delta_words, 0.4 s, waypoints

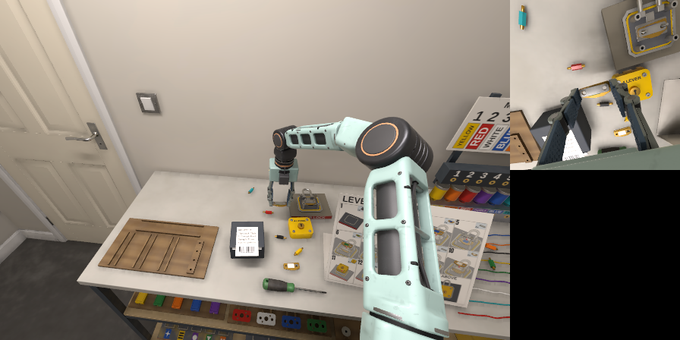R 96 655 612, -1 100 0, 100 1 -2, 54. Base. Camera 773, 0 63 77, 100 0 0

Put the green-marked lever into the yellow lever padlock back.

R right 132 down 7 away 63 tipaway 1 ccw 2 close 7 B500500500
